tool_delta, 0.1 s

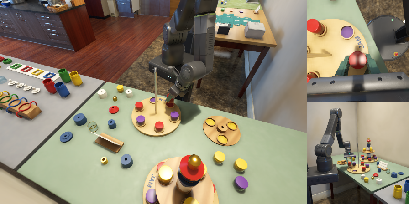R 80 543 563, -32 91 27, 66 0 75, 40. Base. Camera 626, -2 72 70, 100 3 0

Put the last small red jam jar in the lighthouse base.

R491500516500500500489
